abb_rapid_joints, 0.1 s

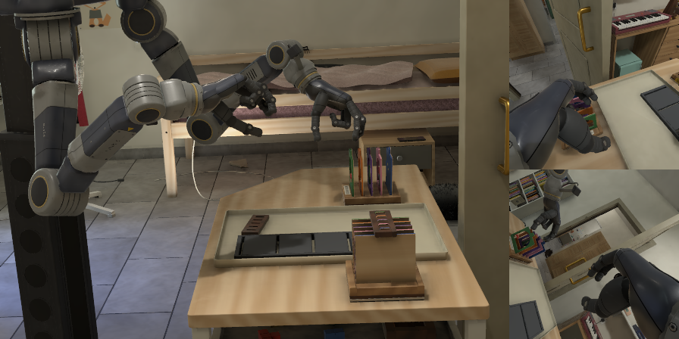R joints 60 27 -38 107 84 -71 -73, 515 -208 1112, 69 33 -64, 23 75 63, 36, tips 15 21 124, 24 72 126, 6 72 126, -10 40 66, -21 39 60. L joints 19 31 -28 97 22 -76 40, 580 104 1008, 12 -51 -85, -97 -22 -1, 68, tips 15 -5 124, 24 -88 125, 6 -88 125, -10 -40 66, -21 -39 59. Torso joints 641. Base. Camera 1021 -1679 1446, -32 91 -27, 95 32 -6
T_ROB_R: MoveAbsJ [60.3,26.8,-37.5,106.7,84.2,-71.1,-73.3], vmax, fine, tool0;
T_ROB_R: g_MoveTo 36.1;
T_ROB_R: Set_thumb [15.0,21.2,124.4];
T_ROB_R: Set_index [23.9,72.1,125.8];
T_ROB_R: Set_middle [5.9,72.4,125.6];
T_ROB_R: Set_ring [-9.9,40.1,65.8];
T_ROB_R: Set_little [-21.3,38.8,59.8];
T_ROB_L: MoveAbsJ [19.3,31.2,-28.4,96.7,21.9,-76.1,39.8], vmax, fine, tool0;
T_ROB_L: g_MoveTo 67.9;
T_ROB_L: Set_thumb [15.1,-5.3,124.1];
T_ROB_L: Set_index [23.8,-88.1,125.2];
T_ROB_L: Set_middle [6.3,-88.3,125.0];
T_ROB_L: Set_ring [-9.7,-40.3,65.7];
T_ROB_L: Set_little [-21.0,-39.3,59.3];
Set_torso [641.4];
Set_base [0.0,0.0,0.0];

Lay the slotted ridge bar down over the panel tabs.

T_ROB_R: Set_thumb [15.2,21.1,124.4];
T_ROB_R: Set_index [23.8,72.2,125.8];
T_ROB_R: Set_middle [5.8,73.2,125.5];
T_ROB_R: Set_little [-20.7,38.7,59.8];
T_ROB_L: MoveAbsJ [13.3,31.1,-33.1,101.4,13.0,-83.4,45.5], vmax, fine, tool0;
T_ROB_L: g_MoveTo 67.8;
T_ROB_L: Set_thumb [15.2,-5.4,124.2];
T_ROB_L: Set_index [23.8,-88.3,125.2];
T_ROB_L: Set_middle [6.3,-88.5,125.0];
T_ROB_L: Set_ring [-9.8,-40.4,65.4];
T_ROB_L: Set_little [-21.5,-39.3,58.9];
Set_base [0.0,-0.2,0.0];
